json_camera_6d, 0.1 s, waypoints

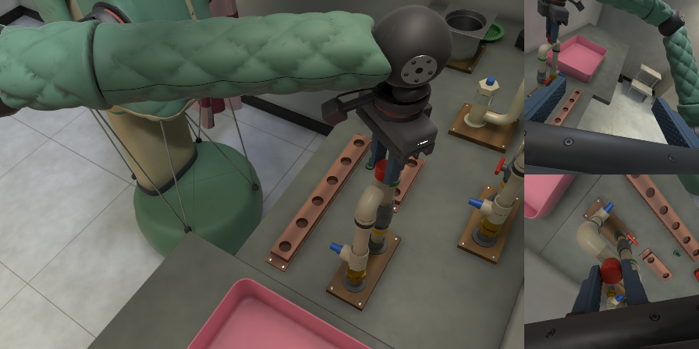R 180 -11 661, 8 63 77, -40 -69 60, 25. L 126 -433 814, -41 85 -32, -91 -38 17, 110. Base. Camera 817, -8 -63 -77
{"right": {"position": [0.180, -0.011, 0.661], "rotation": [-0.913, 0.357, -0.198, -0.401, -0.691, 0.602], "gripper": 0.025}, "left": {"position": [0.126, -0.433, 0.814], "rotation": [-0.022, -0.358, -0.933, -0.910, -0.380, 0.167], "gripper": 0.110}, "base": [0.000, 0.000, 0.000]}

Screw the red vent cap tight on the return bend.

{"right": {"position": [0.181, -0.010, 0.662], "rotation": [-0.692, 0.594, -0.411, -0.718, -0.501, 0.484], "gripper": 0.044}, "left": {"position": [0.127, -0.433, 0.814], "rotation": [-0.022, -0.359, -0.933, -0.910, -0.380, 0.168], "gripper": 0.110}, "base": [0.000, 0.000, 0.000]}
